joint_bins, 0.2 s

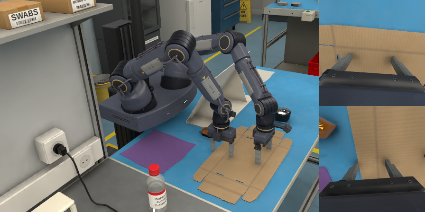R joints -13 63 2 101 -50 29 -33, 446 -63 14, 4 0 -100, 100 4 4, 73. L joints -16 80 -3 56 -22 52 32, 598 13 15, 2 0 -100, 4 -100 0, 109. Torso joints 587. Base. Camera 1032 -1103 880, -59 66 -47, 77 63 -8

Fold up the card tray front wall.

128 126 129 129 129 129 127 162 128 128 128 128 128 128 128 255 128 128 128 128
